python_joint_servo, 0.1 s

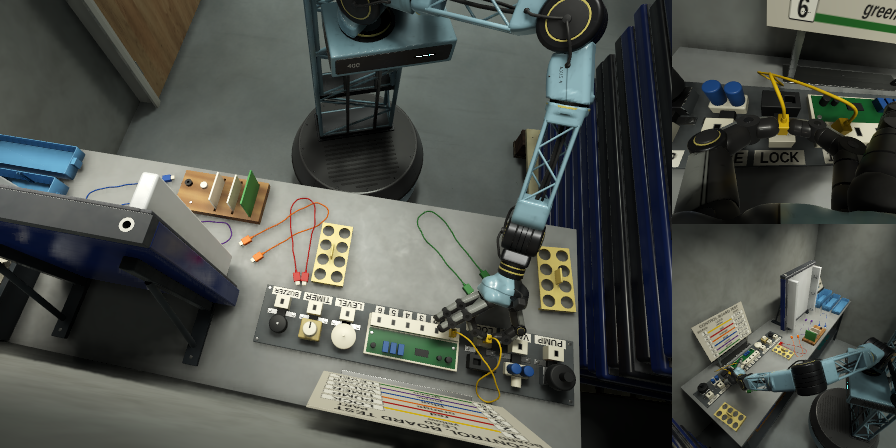R joints -49 71 -42 89 83 -14 67, 946 157 65, 77 -38 -52, -39 -92 9, 7, tips 0 -17 157, 30 125 156, 0 13 159, -30 125 156. Torso joints 465. Base. Camera 993 -209 1140, -36 3 -93, 15 99 -3
arm.servo_j([-0.856, 1.241, -0.736, 1.560, 1.457, -0.236, 1.161])
arm.gripper.move(0.007)
arm.move_thumb(0.000, -0.017, 0.157)
arm.move_index(0.030, 0.125, 0.156)
arm.move_middle(0.000, 0.013, 0.159)
arm.move_ring(-0.030, 0.125, 0.156)
torso.move(0.465)
base.move(0.000, 0.000, 0.000)

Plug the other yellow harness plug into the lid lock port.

arm.servo_j([-0.854, 1.247, -0.734, 1.557, 1.460, -0.236, 1.159])
arm.gripper.move(0.000)
arm.move_thumb(0.000, -0.001, 0.147)
arm.move_index(0.030, 0.126, 0.156)
arm.move_middle(0.000, -0.015, 0.140)
arm.move_ring(-0.030, 0.126, 0.156)
